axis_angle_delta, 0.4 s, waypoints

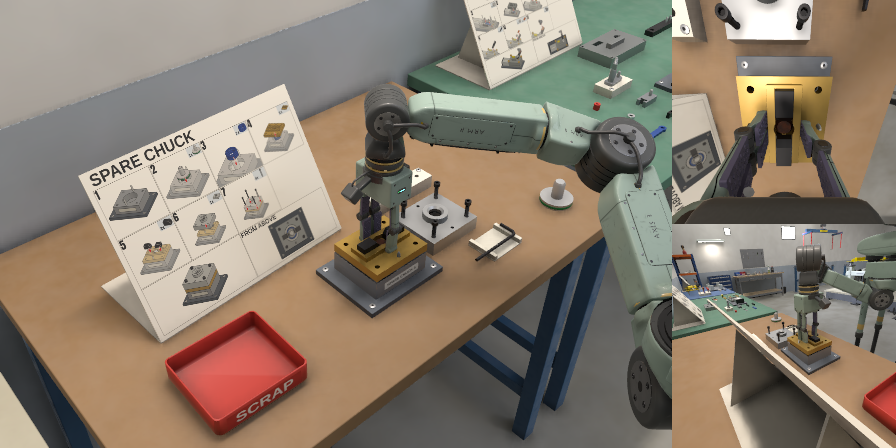R 747 51 89, 0 0 -100, -100 -1 0, 40. Base. Camera 81 730 880, 59 -51 -63, -66 -75 -1

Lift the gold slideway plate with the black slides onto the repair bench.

position: 0.3 2.7 5.7; rotation: -1.00 -0.03 -0.09 0.6; gripper: 0.0
base: 0.0 0.0 0.0
